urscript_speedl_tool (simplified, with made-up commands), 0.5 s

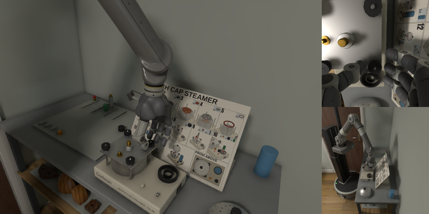R -5 402 534, 0 100 0, 61 0 79, 35, tips 0 -30 176, 30 27 178, 0 28 178, -30 28 178. Base. Camera 1342, 3 45 89, 100 -7 0

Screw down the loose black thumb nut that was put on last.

speedl(in_tool([0.000, 0.000, 0.000, 0.00, 0.00, 0.00]), a=5)
rq_move(218)
set_thumb([0.000, 0.010, 0.000])
set_index([0.000, -0.011, 0.000])
set_middle([0.000, -0.016, 0.000])
set_ring([0.000, -0.011, -0.001])
set_base([0.000, 0.000, 0.000])
